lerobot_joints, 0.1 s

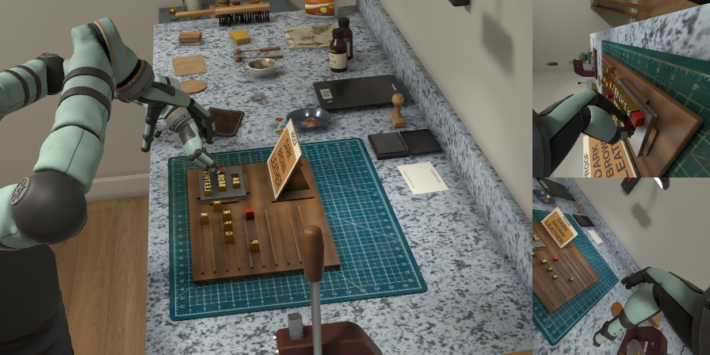R joints 115 83 -60 120 134 -115 103, 419 -206 326, 0 0 -100, 100 0 0, 81, tips 13 -10 103, 18 89 104, 3 90 105. L joints 57 71 -51 105 113 -45 -67, 547 193 45, 63 -11 -77, 17 98 0, 1, tips 13 -30 104, 14 -50 106, 6 -37 59. Torso joints 237. Base. Camera 261 -1457 952, 20 85 -49, 96 -27 -6
{"right_j1.pos": 114.8, "right_j2.pos": 83.5, "right_j3.pos": -59.6, "right_j4.pos": 119.9, "right_j5.pos": 133.8, "right_j6.pos": -115.1, "right_j7.pos": 102.7, "right_grip.pos": 100, "right_thumb_x.pos": 12.6, "right_thumb_y.pos": -10.3, "right_thumb_z.pos": 103.3, "right_index_x.pos": 17.8, "right_index_y.pos": 89.0, "right_index_z.pos": 104.3, "right_middle_x.pos": 3.4, "right_middle_y.pos": 89.6, "right_middle_z.pos": 105.3, "left_j1.pos": 56.9, "left_j2.pos": 71.3, "left_j3.pos": -50.8, "left_j4.pos": 105.2, "left_j5.pos": 112.6, "left_j6.pos": -45.0, "left_j7.pos": -67.2, "left_grip.pos": 1, "left_thumb_x.pos": 13.0, "left_thumb_y.pos": -29.5, "left_thumb_z.pos": 104.3, "left_index_x.pos": 14.2, "left_index_y.pos": -49.6, "left_index_z.pos": 105.9, "left_middle_x.pos": 5.5, "left_middle_y.pos": -36.7, "left_middle_z.pos": 59.4, "t1.pos": 236.8, "forward.pos": 0.0, "left.pos": 0.0, "turn_left.pos": 0.0}

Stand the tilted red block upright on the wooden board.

{"right_j1.pos": 114.9, "right_j2.pos": 83.5, "right_j3.pos": -59.6, "right_j4.pos": 120.0, "right_j5.pos": 133.9, "right_j6.pos": -115.2, "right_j7.pos": 102.8, "right_grip.pos": 100, "right_thumb_x.pos": 12.6, "right_thumb_y.pos": -10.3, "right_thumb_z.pos": 103.3, "right_index_x.pos": 17.8, "right_index_y.pos": 89.0, "right_index_z.pos": 104.3, "right_middle_x.pos": 3.4, "right_middle_y.pos": 89.6, "right_middle_z.pos": 105.3, "left_j1.pos": 57.0, "left_j2.pos": 71.5, "left_j3.pos": -50.7, "left_j4.pos": 105.3, "left_j5.pos": 113.0, "left_j6.pos": -45.3, "left_j7.pos": -67.1, "left_grip.pos": 0, "left_thumb_x.pos": 14.8, "left_thumb_y.pos": -43.8, "left_thumb_z.pos": 98.8, "left_index_x.pos": 16.1, "left_index_y.pos": -34.9, "left_index_z.pos": 100.1, "left_middle_x.pos": 5.5, "left_middle_y.pos": -36.8, "left_middle_z.pos": 57.0, "t1.pos": 236.8, "forward.pos": 0.0, "left.pos": 0.0, "turn_left.pos": 0.0}
